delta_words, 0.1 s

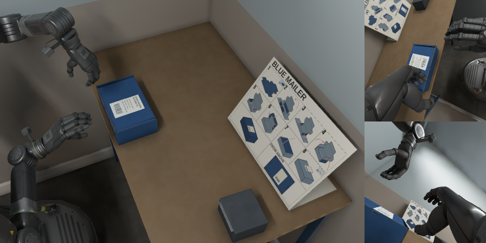R -320 936 728, 87 31 39, 28 -95 13, 72, tips 15 3 124, 22 90 125, 4 90 125, -13 90 121, -27 91 109. L -358 886 902, -36 93 10, -89 -38 26, 48, tips 15 -16 124, 21 -79 125, 4 -79 125, -13 -80 122, -28 -82 110. Base. Camera 1941, 0 78 62, 100 0 0

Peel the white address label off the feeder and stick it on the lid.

R right 0 open 1t500500500i500500500m500500500r500500500l500502499 L left 3 up 3 away 1 tipaway 0 open 4t500502500i500498500m500498500r500498500l500498500 B500500500
